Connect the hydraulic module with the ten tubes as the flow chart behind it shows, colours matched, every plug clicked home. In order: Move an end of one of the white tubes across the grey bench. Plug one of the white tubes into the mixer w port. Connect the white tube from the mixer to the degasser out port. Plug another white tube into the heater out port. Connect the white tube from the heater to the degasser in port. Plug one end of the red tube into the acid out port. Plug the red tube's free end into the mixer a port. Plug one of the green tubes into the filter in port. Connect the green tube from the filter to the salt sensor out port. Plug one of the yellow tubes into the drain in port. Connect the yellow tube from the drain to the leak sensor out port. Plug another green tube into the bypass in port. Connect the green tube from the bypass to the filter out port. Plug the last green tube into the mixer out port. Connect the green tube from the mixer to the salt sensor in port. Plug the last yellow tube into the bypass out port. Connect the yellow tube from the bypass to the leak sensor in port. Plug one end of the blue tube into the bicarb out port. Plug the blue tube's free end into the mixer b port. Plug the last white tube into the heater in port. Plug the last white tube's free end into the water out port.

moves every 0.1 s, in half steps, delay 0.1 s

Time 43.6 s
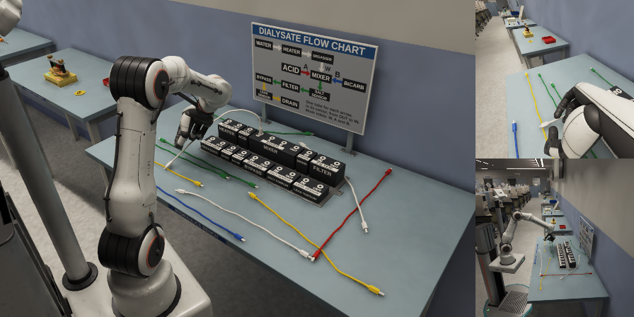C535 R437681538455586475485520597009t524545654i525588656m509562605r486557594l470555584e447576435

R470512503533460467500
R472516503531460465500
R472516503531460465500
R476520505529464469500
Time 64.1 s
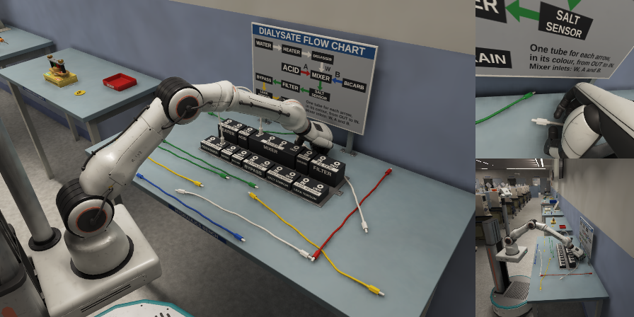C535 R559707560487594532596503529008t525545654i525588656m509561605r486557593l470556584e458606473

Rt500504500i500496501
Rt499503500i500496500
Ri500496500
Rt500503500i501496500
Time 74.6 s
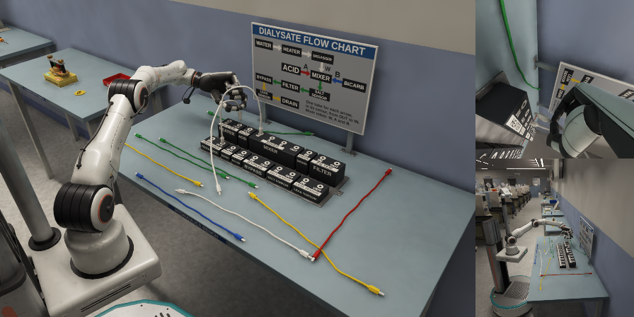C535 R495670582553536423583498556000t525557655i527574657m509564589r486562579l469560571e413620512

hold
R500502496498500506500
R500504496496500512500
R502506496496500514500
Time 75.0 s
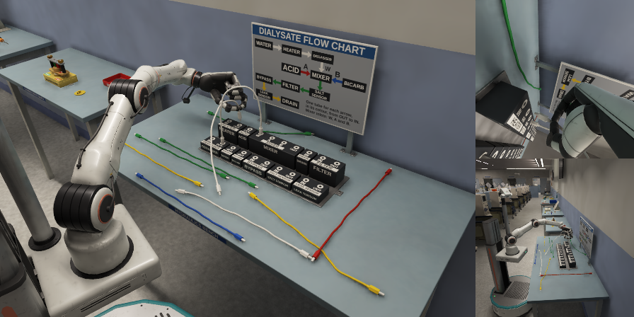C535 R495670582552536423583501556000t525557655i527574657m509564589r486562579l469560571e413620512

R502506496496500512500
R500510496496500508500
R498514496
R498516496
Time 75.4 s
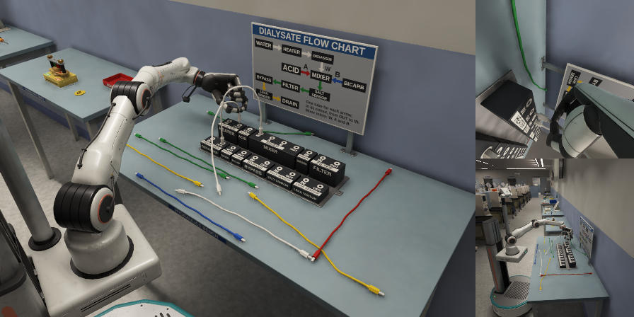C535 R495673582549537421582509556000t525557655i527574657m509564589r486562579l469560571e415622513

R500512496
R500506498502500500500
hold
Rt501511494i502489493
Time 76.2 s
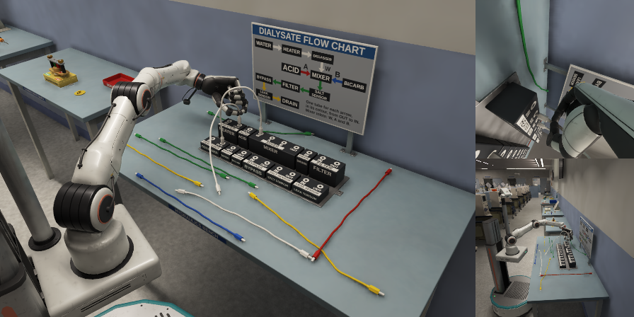C535 R495675582549538422582509556000t525557655i527574657m509564589r486562579l469560571e415623513

R500516496
R500518496t502519490
R500518496
R498524496
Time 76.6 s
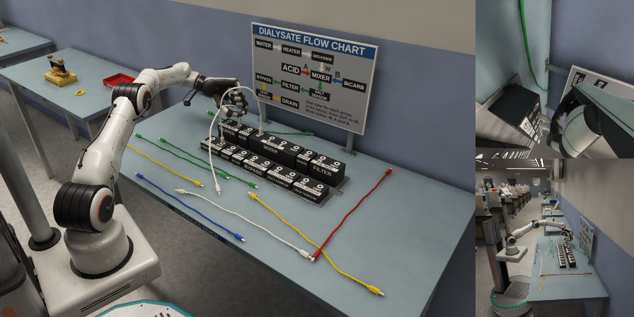C535 R495677582550538422582508556000t525557655i527574657m509564589r486562579l469560571e415623513

R498526494
R498530492
R498536492
R498540492
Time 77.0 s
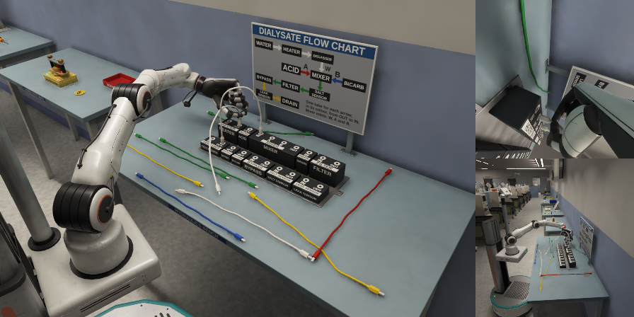C535 R495678583550539423582507557000t525557654i527574657m509564589r486562579l469560571e415624514

hold
hold
R498526490
R498512490
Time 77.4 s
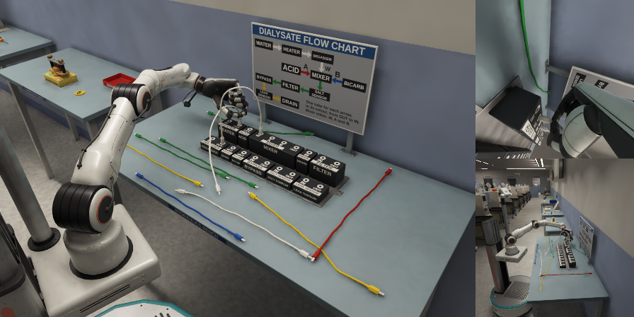C535 R495678583550539423582507557000t524557654i527574657m509564589r486562579l469560571e415624514

R498498492
R498486492
R500476494
R500468496
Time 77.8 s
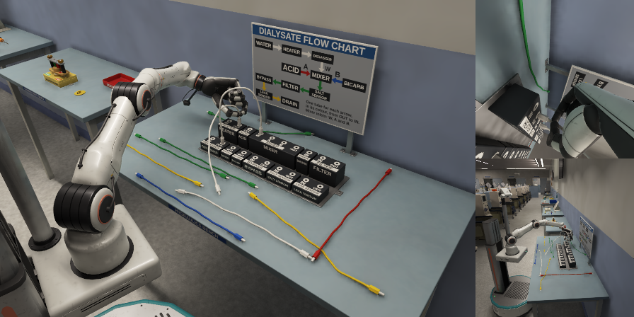C535 R495676582549538422582509556000t524557655i527574657m509564589r486562579l469560571e415623513

R500468496t502517491i503484490
R498478496t502516491
R498490498t501512494i502488493m500501499
Rt500509496i500491495
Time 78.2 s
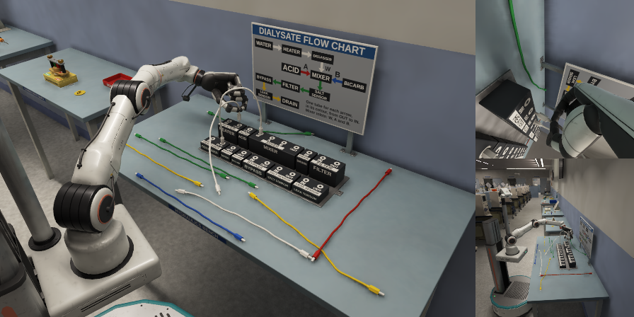C535 R495671582549538422582509556000t525557655i528574657m509564589r486562579l469560571e415621512

Ri501491495
R500498496
Rt501509495m500499501
hold
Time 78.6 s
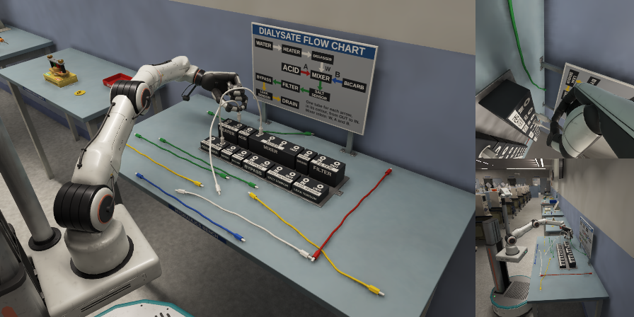C535 R495671582549538422582509556000t524557655i526574657m509565588r486562579l469560571e415621512

hold
R500502496
R500506494502500500500
R500510494
R500512496
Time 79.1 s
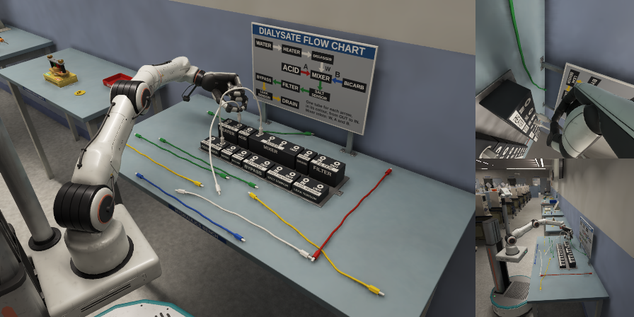C535 R495672582549538422582509556000t524557655i526574657m509564589r486562579l469560571e415621512

R500516498
R500514498
R500506496
R498500496
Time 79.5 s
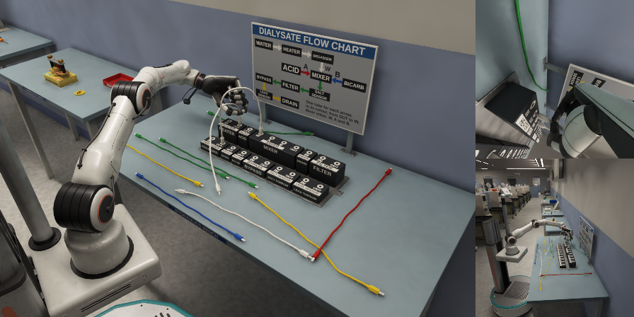C535 R495675582549538422582508556000t524557655i526574657m509564589r486562579l469560571e415622513

Rt501511494i502489493
Rt502513493i503488492
R500502498t502515492i503485491
R500506496t502517491i503483490
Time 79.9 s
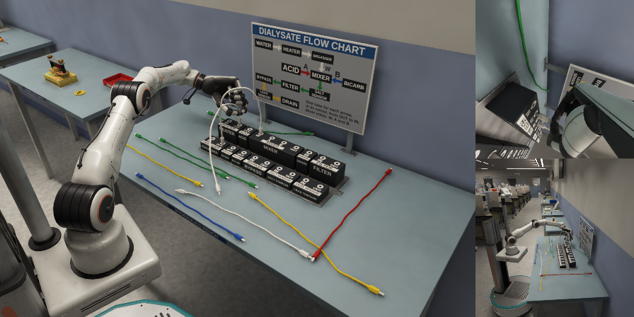C535 R495675582549538422582508556000t525557655i527574657m509564589r486562579l469560571e415622513

R500514496t501519489i500482488
R498516496
R498518496t503518490
R498518496
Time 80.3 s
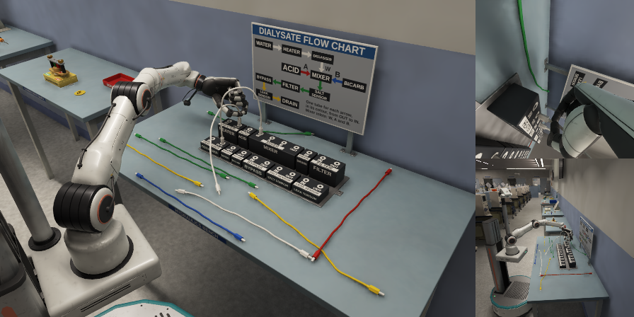C535 R495677582550539422582508556000t524557654i527573657m509564589r486562579l469560571e415622513

R498524496
R498528494
R498530492
R500532492
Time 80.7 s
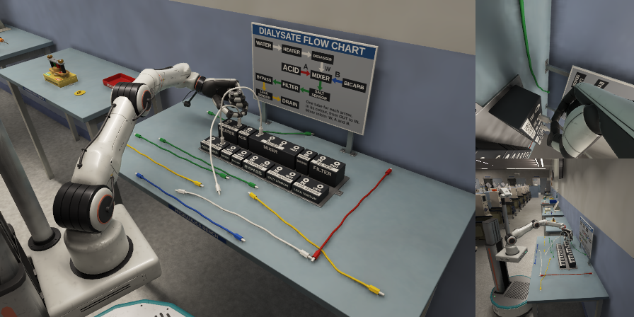C535 R495679582550539423582507557000t524557654i527573657m509564589r486562579l469560571e415623513

R500534494
R500534494i503483489
Rt503515492i503485491r500499501l500499501
Rt502512494i502488493m500500502r500499502l501499502
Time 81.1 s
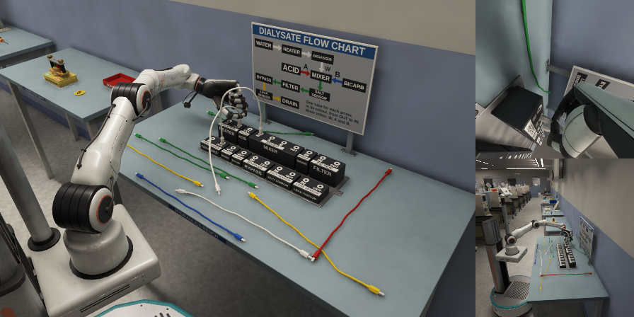C535 R495679582550540423582507557000t524557654i527573657m509564589r486562579l469560571e415623513

Rt502510496i501491495m500499503r500499503l501499503
R498528492t502507497i501494497m500499505r500499503l501499503
R498508492i501493497m500499505r500498504l501499503
R498488492t502508496l501499503
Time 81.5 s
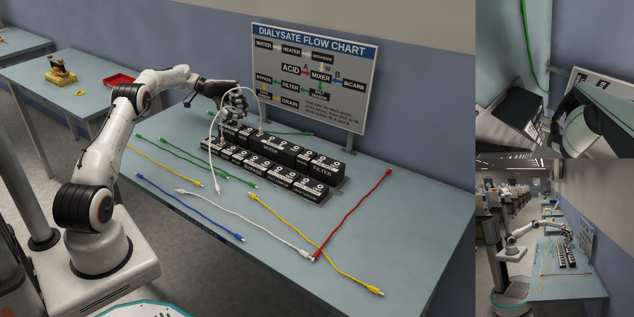C535 R495680582550540423582507557000t523556655i527574657m509563592r486560582l469558574e415623513

R500486492t503506498i501494498m500500503r500499503
R500490494t503505498i501495498m500500503l501499502
Rt503506497i501494497r500500502l501499502
Rt503507497
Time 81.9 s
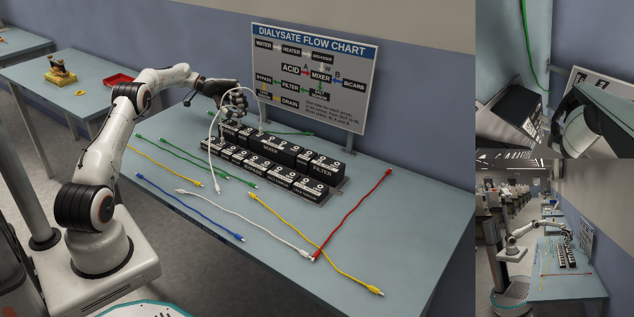C535 R495678582549539422582508556000t522556655i526574657m510562596r486559586l470557577e415623513

R498496496i501493496
Rt503508496
R500496496t503509496i502492495r500500499
Ri502491495m499500500l500501499
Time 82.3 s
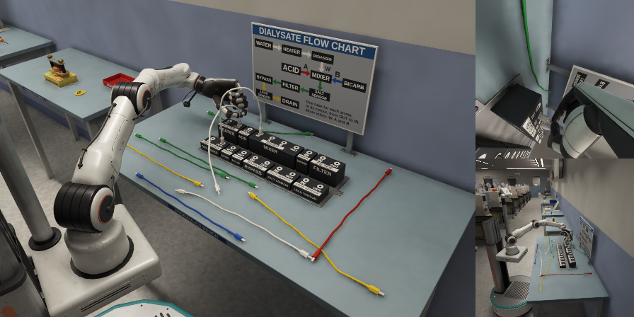C535 R495678582549538422582508556000t522556655i526574657m510562597r486559587l470556579e415623513

Rt503510496m499500499
Rt503506497i501495496m500500501r500500501l501500500
Rt502498498i499504498m500500503r500500503l500500502
Rt502490499i498512499m500498506r499501504l500500504
Rt502489500i498513500m500498505r500500503l500500504
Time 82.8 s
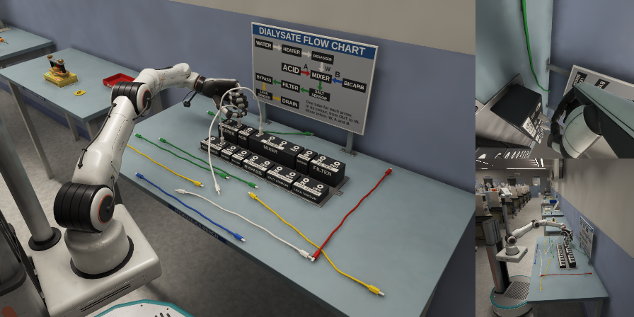C535 R495678582549538422582508556000t523555655i527576657m509562598r486559588l470557579e415623513

Rt500490501i498510501m500500503r500500503
Rt500496500i499504500m500501502l501500502
Rt500499500m500501502r500499502l501499502
Rt500501500m500501502
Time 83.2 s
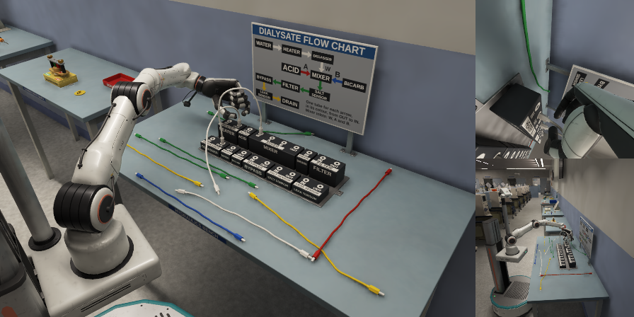C535 R495678582549538422582508556010t524544654i525589657m509561604r486559592l470557583e415622513

Rr500499501
Ri500499500r500499501
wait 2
R494494508
R488490518
R481486528
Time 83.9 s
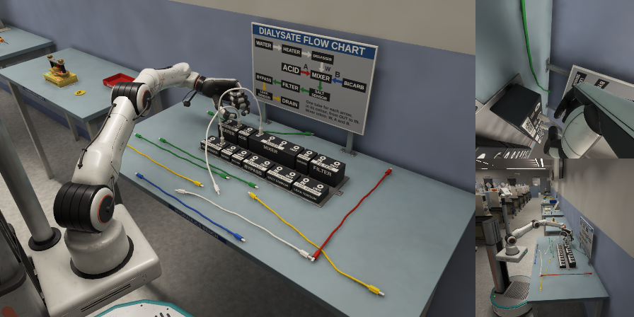C535 R494677582549538422582508556009t524545654i525589657m509562605r486557594l470556584e415624513

R479486529
R485484520
R492482504500498500500
R482482492498492504500
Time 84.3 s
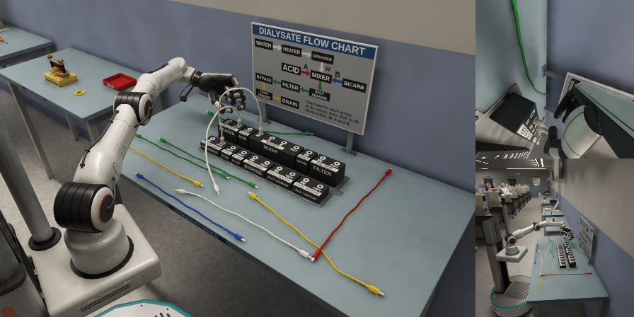C535 R491675589549539422582508556009t525545654i525589657m509562605r486557594l470556584e413633517

R464484485494486508500
R452486483494480510500
R436482484492474516500
R416474484487466522500
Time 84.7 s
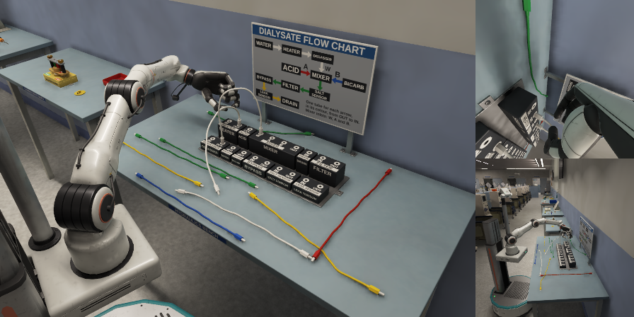C535 R485672587555538426576514564009t525545654i525589657m509562605r486557594l470556584e409618512

R410468480485460526500
R419470466485460528500
R429470452483460532500
R431470444483458534500
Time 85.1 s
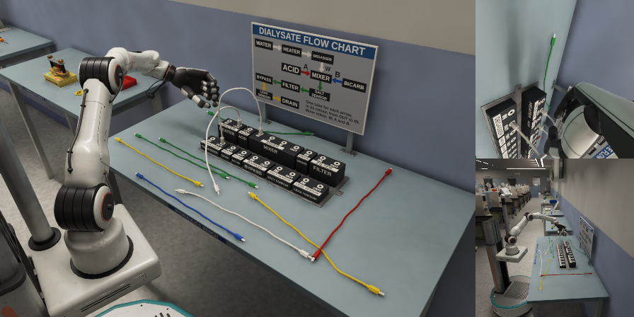C535 R467667583569540439551534579009t525545654i525589657m509562605r486557594l470556584e402596497

R428470440483454534500
R424472438483454534500
R424474440481456532500
R423478444481454532500
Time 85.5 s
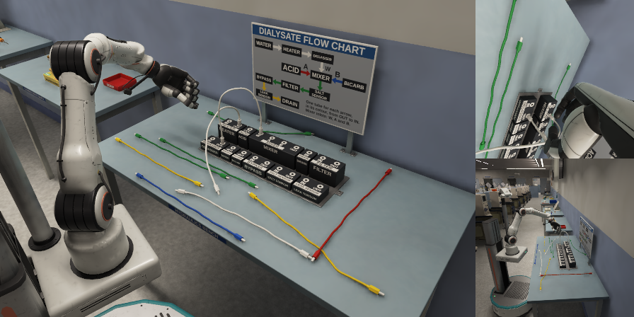C535 R452662572577549459512553584009t525545654i525589657m509562605r486557594l470556584e398578474

R431484452483458530500
R451490465487468524500
R471496477490480518500
R488498490494492510500
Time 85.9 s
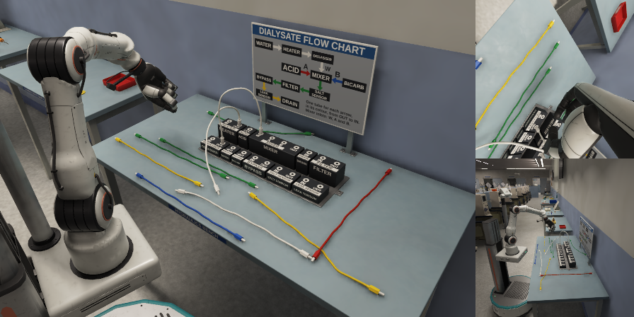C535 R437659563577560478474561575009t524545654i525589657m509562605r486557594l470556584e397571457

hold
hold
hold
hold
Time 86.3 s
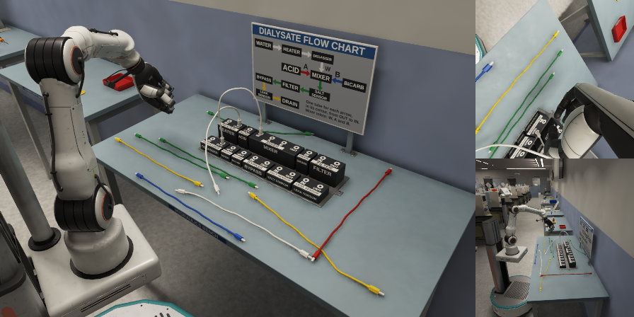C535 R435659562576562479469562572009t525545654i525589657m509562605r486557594l470556584e398571455

hold
R502500498
hold
hold
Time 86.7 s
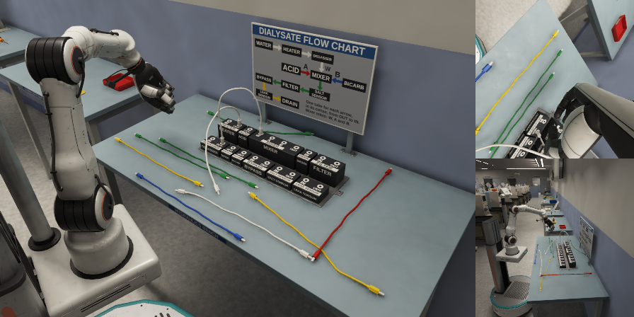C535 R435659562575562478469562572009t525545654i525589657m509562605r486557594l470556584e398571456

hold
B501498500
B503492500
B507481501
B512470501
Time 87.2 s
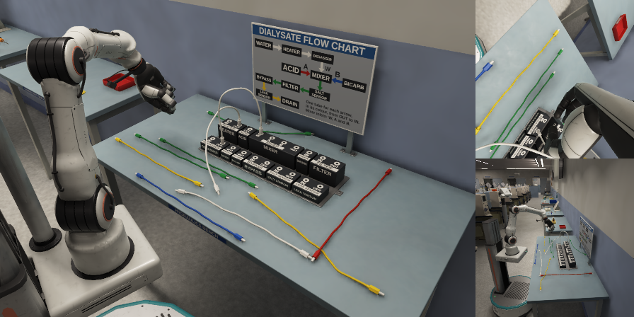C535 R437659561575562478469563572009t525545654i525589657m509562605r486557594l470556584e399571455

B516460501
B519452501
B521445501
B523441501
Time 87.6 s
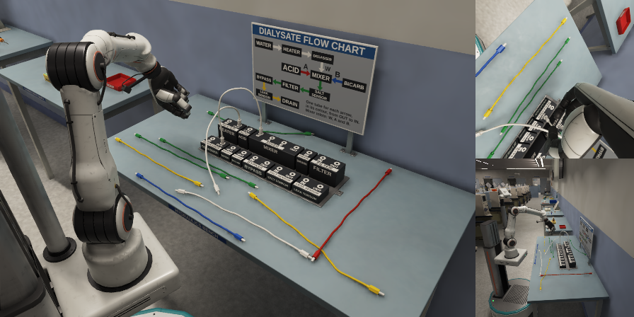C535 R453659550575562479469562572009t525545654i525589657m509562605r486557594l470556584e413571445

B524440501
B524440501
B523443501
B521447501
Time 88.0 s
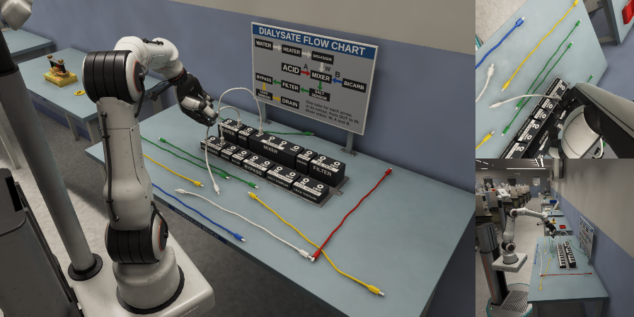C535 R477659535575562479469562572009t525545654i525589657m509562605r486557594l470556584e436571430

B518453501
B515462500
B511471500
B507482500
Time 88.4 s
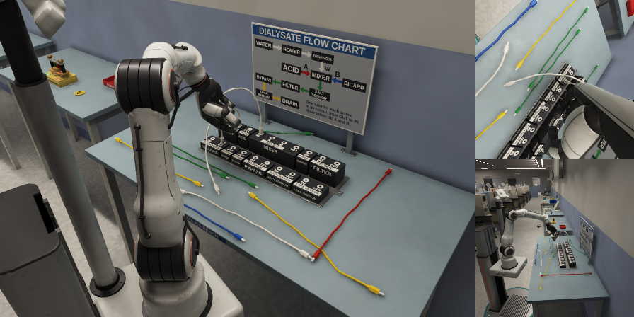C535 R494659523575562479468562572009t525545654i525589657m509562605r486557594l470556584e455571418

hold
hold
hold
hold
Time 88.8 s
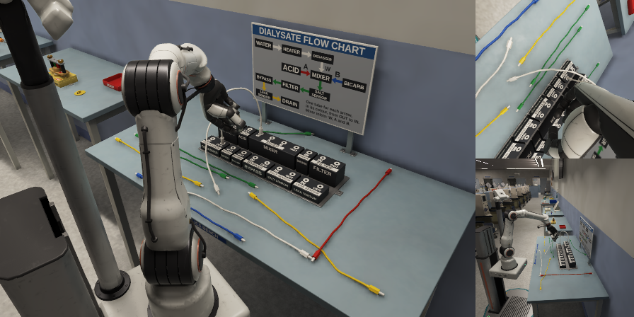C535 R496659522575562479468562572009t525545654i525589657m509562605r486557594l470556584e459571415

hold
R494504492496490506500
R484512488492478514500
R475518479487468520500
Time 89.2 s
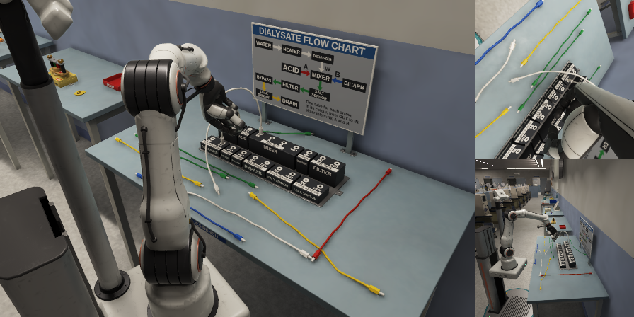C535 R495660521575564482463563568009t525545654i525589657m509562605r486557594l470556584e459571414

R469524475485460526500
R465528473483454530500
R465530473483454530500
R467532471481456530500
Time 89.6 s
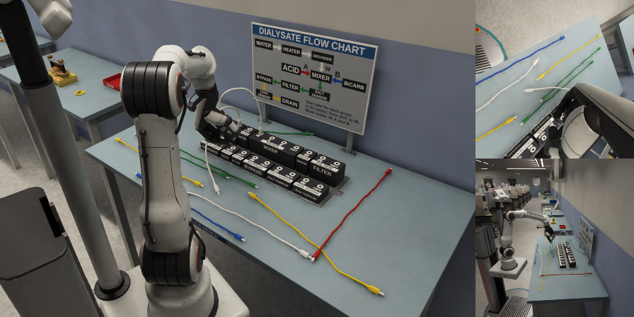C535 R487667517565575496433560544009t524545654i525589657m509562605r486557594l470556584e460570411

R467532471481454530500
R467532471481454532500
R465536471481454532500
R467540475483456532500
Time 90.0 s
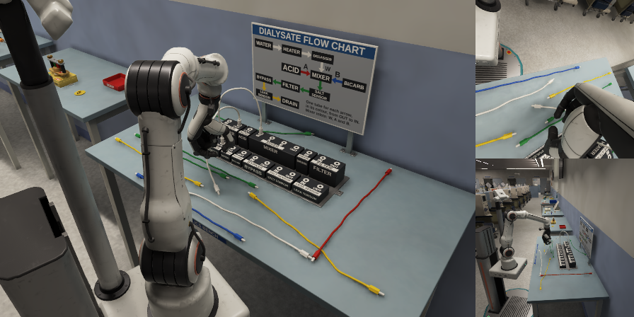C535 R478675512548588505412547509009t525545654i525589657m509562605r486557594l470556584e462570413

R469546477483456530500
R474552481485462526500
R480558489487472520500
R490550498492484512500
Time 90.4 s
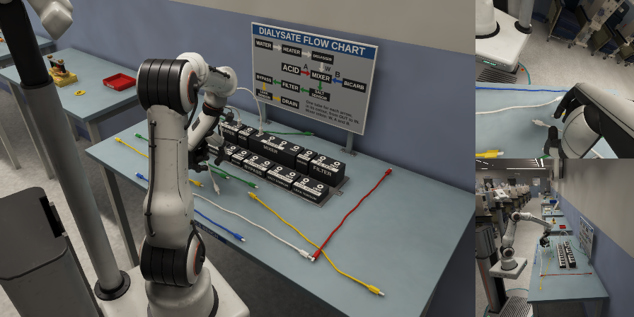C535 R471686508527596507407528477009t525545654i525589657m509562605r486557594l470556584e464573422

R498538502496494506500
R500518502
R500504500500500500500
R500498498
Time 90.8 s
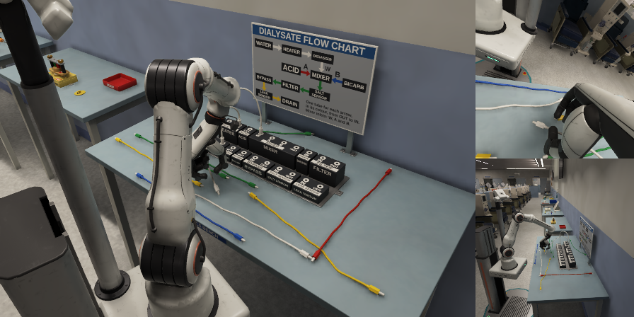C535 R470693508523597506407524471009t525545654i525589657m509562605r486557594l470556584e466576429

hold
R500500498
R502510500
R504520504
R504530508
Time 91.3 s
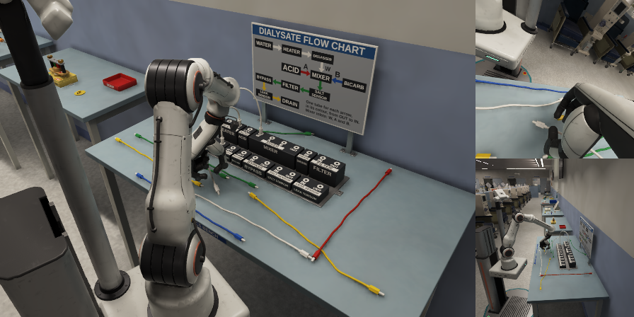C535 R470694508523597506407524471009t525545654i525589657m509562605r486557594l470556584e466576430

R504532510500500500500
R504530506
R502522504
R502516502
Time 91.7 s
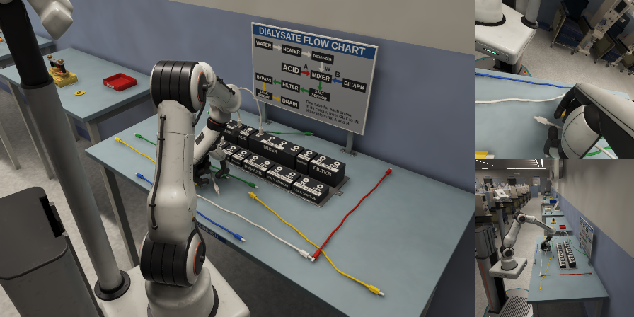C535 R470701511523597505407524471009t525545654i525589657m509562605r486557594l470556584e467579435

R500510502
hold
hold
hold
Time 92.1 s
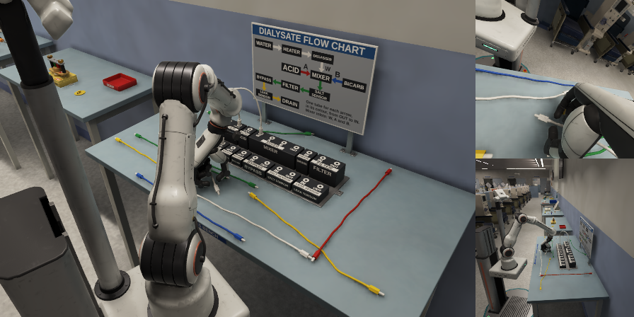C535 R471703511523597505407524471009t525545654i525589657m509562605r486557594l470556584e467580436

R502498498t500505500i501495500
R504500500
Ri501495500
Rt500503500i500495500
Ri500495500
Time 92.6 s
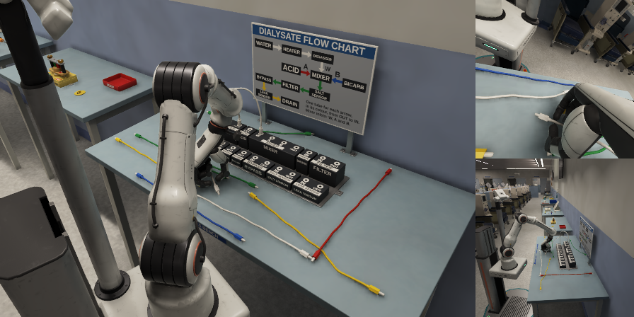C535 R471703512523597505407524471002t525549655i526584657m509562605r486557594l470556584e468580437

Rt500503500i500495500
Rt500503500i501495500
Rt500504500i501495500
Rt500504500i501495500
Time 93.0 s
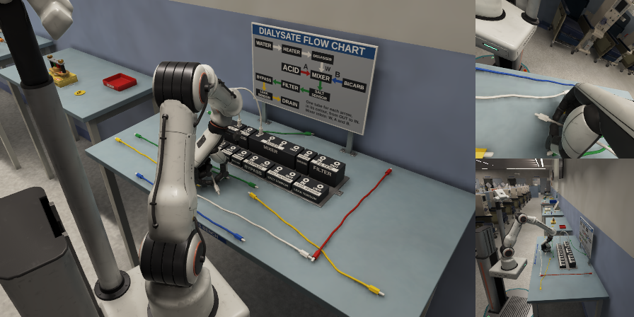C535 R471703512523597505407524471000t525552655i526579657m509562605r486557594l470556584e468580436

R500496498t500505500i501494499
R500490498t500501499i500498499
R500482498t500509496i501491495m500500498r500500498l500500498
R500470498t502516491i503484490m500499495r500500496l500500496
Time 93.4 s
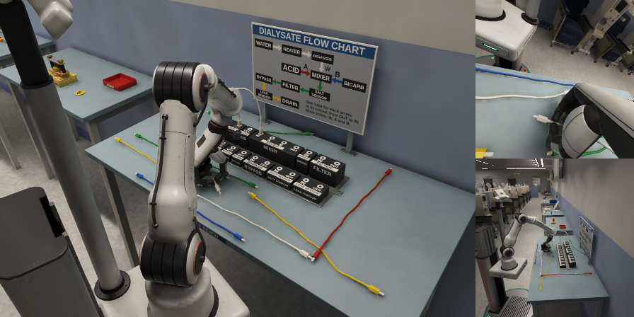C535 R471703512523597505407524471000t525553656i527577659m509562605r486557594l470556584e468580436

R500460498t502521489i504480488r500500496l501501496
R500456498i504481488m500500495r500500496l501501496
R500460496m500500495r500500496l501501496
R500474498r500500496
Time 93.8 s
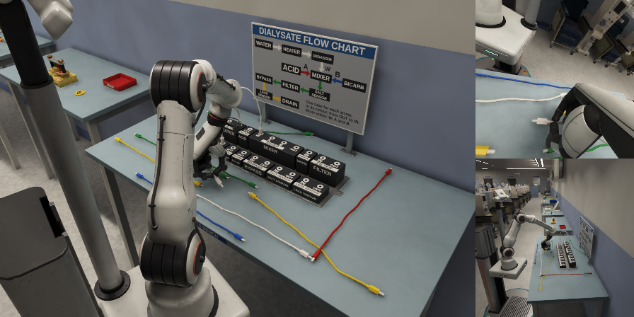C535 R471695512523597506407524471000t526555655i527574657m509561600r486557589l470556580e467578433

Rm500500496r500501496l500501497
Rm500500496r500501496l500501497
Rm500500496r500501496l500501497
Rm500500496r499501497l500501497
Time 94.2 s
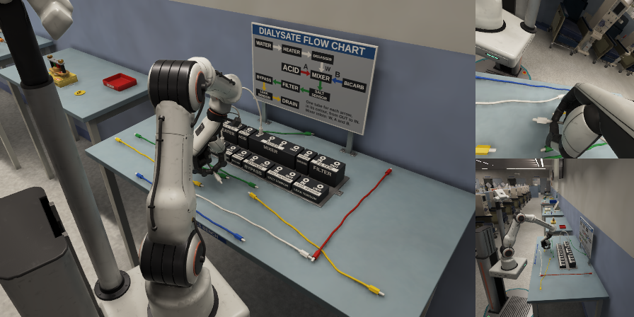C535 R471692512523597505407524471000t526556655i527574657m509561595r486558584l470558576e467578432

Rm500501497r499501497
R496494510504508496500r499502498l500501498
R489490526512516492500m500502498
R481486542520526491500r500502499
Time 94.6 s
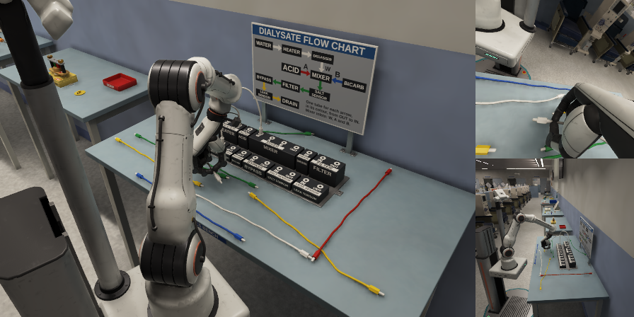C535 R471692513524597506407525473000t526556655i527574657m510562590r486559580l469559573e466577431

R477482555528534489500r500502499
R472478567534542485500
R470476573538546483500
R470476573540544485500
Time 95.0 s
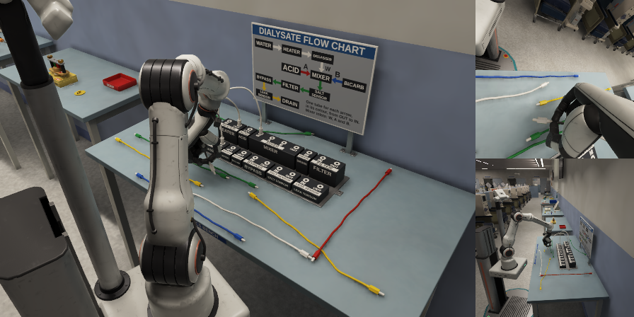C535 R467688525536592515407536503000t526556655i527574657m510564589r486561579l469559572e463575427

R474476569540540485500
R478478563536536489500
R483482556534532491500
R487484548530528493500
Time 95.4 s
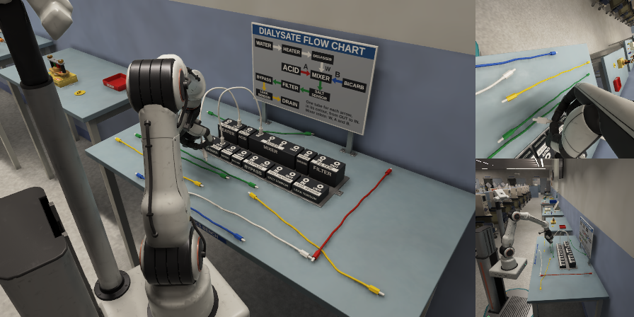C535 R462684541552582523418541541000t526556655i527574657m510564589r486561579l469559572e458574423

R487484544528524495500
R491484542526520495500
R493486538524518497500
R497488536522518497500
